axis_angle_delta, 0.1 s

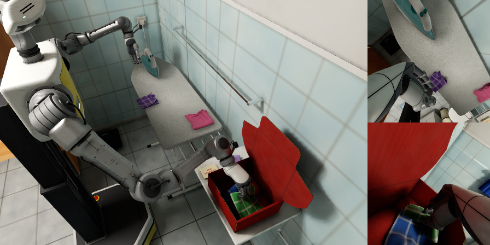R 669 -501 81, 6 -28 -96, 20 -94 28, 0, tips 16 37 135, 25 51 135, 7 53 136, -12 51 131. L 503 483 261, 0 -93 -38, 1 -38 93, 22, tips 15 -31 134, 25 -69 136, 7 -70 135, -11 -70 131. Base. Camera 283 -881 999, 24 67 -70, 92 -39 -6

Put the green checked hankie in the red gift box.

right position: 0.0 1.0 -0.9; rotation: 0.98 0.20 0.00 4.2; thumb: 0.2 1.8 -0.6; index: -0.3 -0.8 -0.4; middle: -0.1 -0.6 -0.3; ring: 0.0 0.1 0.0
left position: 0.0 0.0 0.0; gripper: 2.2; thumb: 0.0 0.0 0.0
base: 0.0 0.0 0.0
